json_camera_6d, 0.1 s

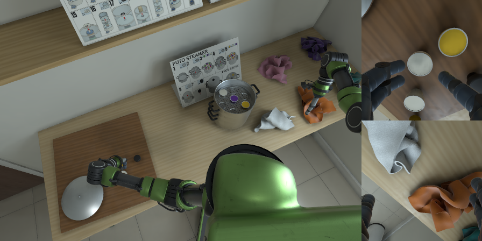R 655 -109 1074, 6 37 93, 21 -91 35, 126, tips 0 -75 146, 12 74 147, -12 74 147. L -302 264 1058, 2 50 86, 39 -80 46, 45, tips 0 31 146, 12 -30 147, -12 -30 146. Base. Camera 1131, -5 -43 -90
{"right": {"position": [0.655, -0.109, 1.074], "rotation": [-0.976, -0.175, 0.128, 0.210, -0.913, 0.351], "gripper": 0.126, "thumb": [0.000, -0.075, 0.146], "index": [0.012, 0.074, 0.147], "middle": [-0.012, 0.074, 0.147]}, "left": {"position": [-0.302, 0.264, 1.058], "rotation": [-0.921, -0.325, 0.213, 0.388, -0.801, 0.456], "gripper": 0.045, "thumb": [0.000, 0.031, 0.146], "index": [0.012, -0.030, 0.147], "middle": [-0.012, -0.030, 0.146]}, "base": [0.000, 0.000, 0.000]}

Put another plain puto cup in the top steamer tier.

{"right": {"position": [0.655, -0.109, 1.074], "rotation": [-0.976, -0.175, 0.128, 0.210, -0.913, 0.351], "gripper": 0.126, "thumb": [0.000, -0.075, 0.146], "index": [0.012, 0.074, 0.147], "middle": [-0.012, 0.074, 0.147]}, "left": {"position": [-0.305, 0.271, 1.064], "rotation": [-0.922, -0.327, 0.208, 0.387, -0.799, 0.460], "gripper": 0.045, "thumb": [0.000, 0.031, 0.146], "index": [0.012, -0.030, 0.147], "middle": [-0.012, -0.031, 0.146]}, "base": [0.000, 0.000, 0.000]}
